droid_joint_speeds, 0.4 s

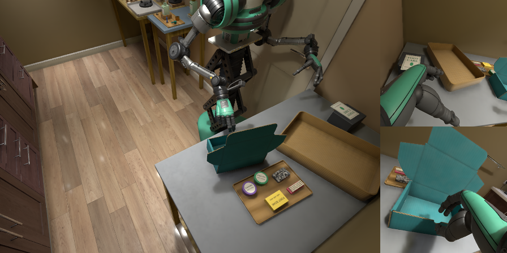R joints -31 29 16 122 0 -47 55, 393 -420 951, 36 -1 -93, 76 -58 30, 25, tips 15 27 124, 24 67 125, 6 67 125, -10 40 66, -21 39 59. L joints -10 3 2 121 46 -64 19, 423 84 1021, 5 -80 -60, -100 -5 -2, 96, tips 15 12 123, 21 -106 124, 4 -106 125, -13 -107 122, -28 -104 102. Torso joints 405. Base. Camera 791 -938 1693, -53 38 -76, 60 80 -2

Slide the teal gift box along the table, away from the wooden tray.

[0.27, 0.24, -0.38, -0.16, -0.17, -0.13, -0.26, 0.72, 0.000, 0.000, 0.000, 0.000, 0.000, 0.000, 0.000, 0.000, 0.000, 0.000, 0.000, 0.000, 0.000, 0.000, 0.000, 0.00, 0.00, 0.00, 0.00, 0.00, 0.00, 0.00, 0.00, 0.000, 0.000, 0.000, 0.000, 0.000, 0.000, 0.000, 0.000, 0.000, 0.000, 0.000, 0.000, 0.000, 0.000, 0.000, 0.001, 0.000, 0.000, 0.000]
